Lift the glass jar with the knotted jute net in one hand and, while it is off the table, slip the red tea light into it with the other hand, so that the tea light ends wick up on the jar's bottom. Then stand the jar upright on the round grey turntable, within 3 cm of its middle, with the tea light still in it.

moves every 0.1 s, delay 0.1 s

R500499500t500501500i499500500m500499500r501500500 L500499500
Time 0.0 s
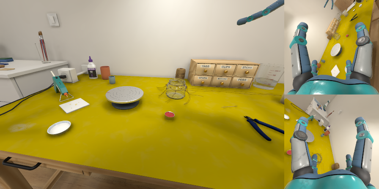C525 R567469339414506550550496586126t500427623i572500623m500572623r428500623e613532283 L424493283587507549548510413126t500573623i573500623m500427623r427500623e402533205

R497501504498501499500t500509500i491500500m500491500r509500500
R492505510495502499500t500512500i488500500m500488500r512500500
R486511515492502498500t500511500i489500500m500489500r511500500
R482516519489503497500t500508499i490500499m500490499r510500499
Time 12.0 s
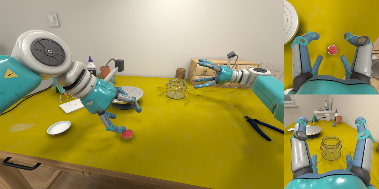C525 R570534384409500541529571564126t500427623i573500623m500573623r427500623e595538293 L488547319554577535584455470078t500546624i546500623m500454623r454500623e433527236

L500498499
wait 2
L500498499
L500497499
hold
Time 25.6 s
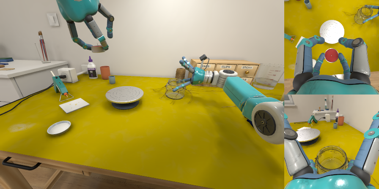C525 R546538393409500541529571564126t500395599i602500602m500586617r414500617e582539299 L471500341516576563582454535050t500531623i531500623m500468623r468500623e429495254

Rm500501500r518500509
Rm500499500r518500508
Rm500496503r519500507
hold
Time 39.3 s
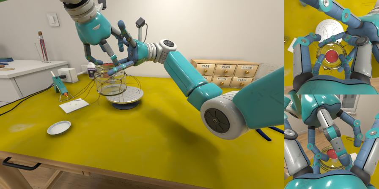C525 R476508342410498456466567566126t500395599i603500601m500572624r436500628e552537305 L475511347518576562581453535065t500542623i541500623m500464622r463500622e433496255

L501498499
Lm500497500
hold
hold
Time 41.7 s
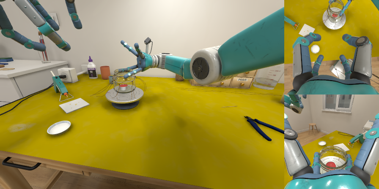C525 R483520373410495457465566566126t500395599i603500601m500572624r436500628e549513326 L458497314518576562581452535069t500542623i541500623m500459623r459500623e408502242

R501507499 L493498483e481494489
L495498490e487494493
hold
hold
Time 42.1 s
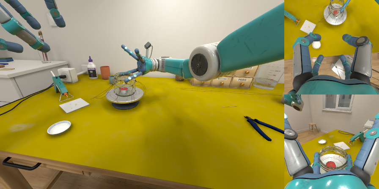C525 R483524373410496457465566566126t500395599i603500601m500572624r436500628e548511327 L454497307518576562581452535069t500542623i541500623m500459623r459500623e402501238

hold
L501499499
hold
hold
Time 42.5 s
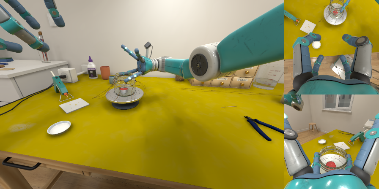C525 R483524373410496457465566566126t500395599i603500601m500572624r436500628e548511327 L454497307518576562581452535069t500542623i541500623m500459623r459500623e402501238

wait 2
Rm500512494r495500498 L501499499
Rm500517491r485500494
Rm500517490
Rm500515489r486500493
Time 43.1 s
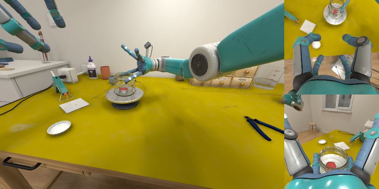C525 R483524373410496457465566566126t500395599i603500601m500583618r430500626e548511327 L454497307518576562581452535069t500542623i541500623m500459623r459500623e402501238

Rm500508494r489500494
R500499499m500506495r490500494
Rm500506495r491500495
Rm500506494r491500494
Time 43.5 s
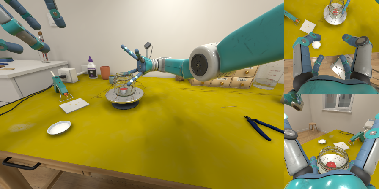C525 R483524373410496457465566567126t500395599i603500601m500592612r419500620e548511327 L454497307518576562581452535069t500542623i541500623m500459623r459500623e402501238

Rm500506494r491500493
Rm500505495r492500494
Rm500505495r492500494
Rr493500494
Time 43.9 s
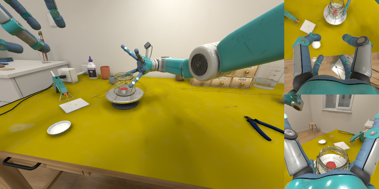C525 R483524373410496457465566566126t500395599i603500601m500596609r409500613e548511327 L454497307518576562581452535069t500542623i541500623m500459623r459500623e402501238

R502498500r495500495
R506496502r495500495
R511493505r494500495
R516489507r494500494
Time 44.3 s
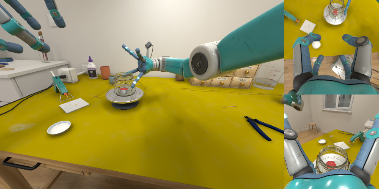C525 R485523375410496457465566566126t500395599i603500601m500598607r404500609e549510328 L454497307518576562581452535069t500542623i541500623m500459623r459500623e402501238

R519485509r496500496
R521481509r501500500
R523476510
R522474509
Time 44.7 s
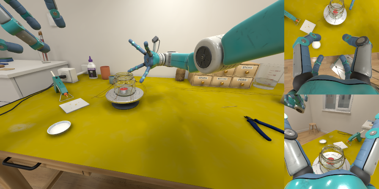C525 R494516379410496457465566566126t500395599i603500601m500598607r403500607e553506331 L454497307518576562581452535069t500542623i541500623m500459623r459500623e402501238

R519472508
R515475507
R511479505
R506488502
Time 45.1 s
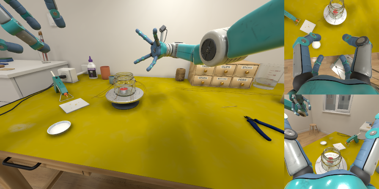C525 R500507382410496457465566567126t500395599i603500601m500598607r405500608e556503333 L454497307518576562581452535069t500542623i541500623m500459623r459500623e402501238

R502495499
hold
hold
hold
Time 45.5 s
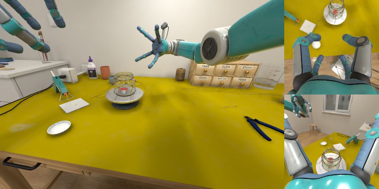C525 R501505382410496457465566566126t500395599i603500601m500598607r405500608e557502333 L454497307518576562581452535069t500542623i541500623m500459623r459500623e402501238

hold
hold
hold
hold
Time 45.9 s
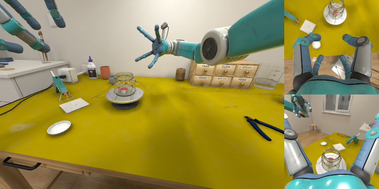C525 R501505382410496457465566566126t500395599i603500601m500598606r405500608e557502333 L454497307518576562581452535069t500542623i541500623m500459623r459500623e402501238

Rm500501499
hold
hold
hold
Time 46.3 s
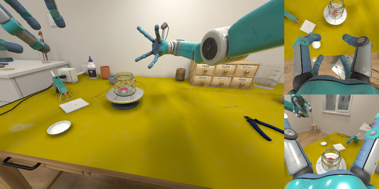C525 R501505382410496457465566566126t500395599i603500601m500598606r405500608e557502333 L454497307518576562581452535069t500542623i541500623m500459623r459500623e402501238

done
